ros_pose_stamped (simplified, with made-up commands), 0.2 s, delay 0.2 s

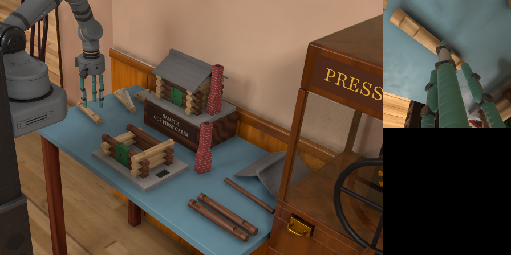R 462 229 73, 0 -2 -100, 97 -24 0, 54. Base. Camera -585 -1221 997, 65 57 -50, 69 -73 7
pose: {position: {x: 0.4622, y: 0.2294, z: 0.0731}, orientation: {x: 0.788, y: 0.615, z: -0.008, w: 0.006}}
gripper: {position: 0.0539}
base: {forward: 0.0000, left: 0.0000, turn_left: 0.000}

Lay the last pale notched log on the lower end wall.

pose: {position: {x: 0.4682, y: 0.2595, z: 0.0560}, orientation: {x: 0.761, y: 0.649, z: -0.004, w: 0.004}}
base: {forward: 0.0000, left: 0.0001, turn_left: 0.000}
